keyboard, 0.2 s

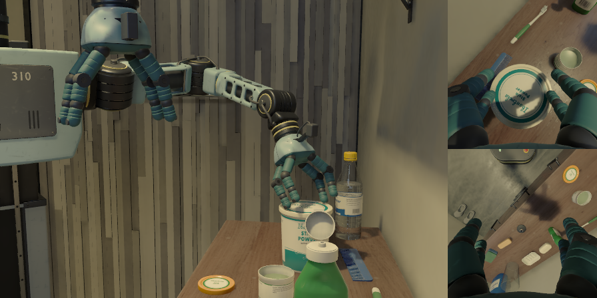R -139 31 600, 0 100 0, 83 0 56, 112, tips 19 -66 131, 19 66 131, -19 66 131, -19 -66 131. L 174 219 903, 26 84 -48, -88 0 -47, 80, tips 19 48 131, 19 -48 131, -19 -50 131, -19 46 131. Camera 372, 0 13 99, 100 0 0

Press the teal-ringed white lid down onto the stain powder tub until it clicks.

R> d2 f1 L> r19 s1 middle 0 1 1
